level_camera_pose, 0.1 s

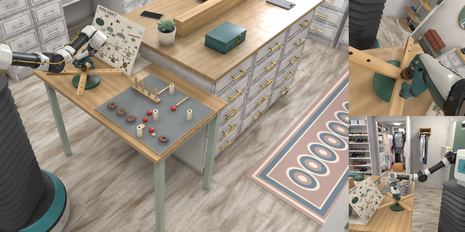R -485 1203 1653, 0 100 1, -99 0 11, 29, tips 16 16 107, 16 77 108, 6 43 74, -10 40 66, -21 39 60. Base. Camera 2088, 1 69 73, 100 -2 0
R379801663500600501401500511029t500500500i500500500m500500500r500500500l500500500 B500500500

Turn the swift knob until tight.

R378801663500600500400500491030t499500500m500500501
